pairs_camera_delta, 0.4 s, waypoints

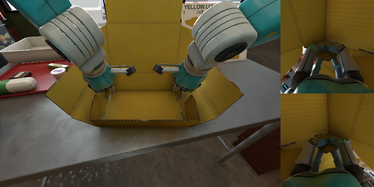R 138 -26 379, 4 32 95, 74 -65 18, 1, tips 0 -7 122, 8 0 122, 0 7 122, -7 0 122. L -116 -24 382, -5 32 95, 73 65 -18, 1, tips 0 7 122, 8 0 121, 0 -7 122, -7 0 122. Base. Head 0 42. Camera 291, 0 -74 -67

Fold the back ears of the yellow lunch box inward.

R: position x=+2 y=+18 z=+10 rotation rx=-17.2 ry=-0.8 rz=+1.8 grip=-1 thumb thumb_x=+0 thumb_y=+13 thumb_z=-8 index index_x=-18 index_y=+0 index_z=-11 middle middle_x=+0 middle_y=-20 middle_z=-13 ring ring_x=+19 ring_y=+0 ring_z=-13 | L: position x=+0 y=+17 z=+8 rotation rx=-16.8 ry=+0.9 rz=-2.1 grip=-1 thumb thumb_x=+0 thumb_y=-12 thumb_z=-8 index index_x=-17 index_y=+0 index_z=-11 middle middle_x=+0 middle_y=+19 middle_z=-12 ring ring_x=+18 ring_y=+0 ring_z=-12 | base forward=+1 left=+0 turn_left=+0.0
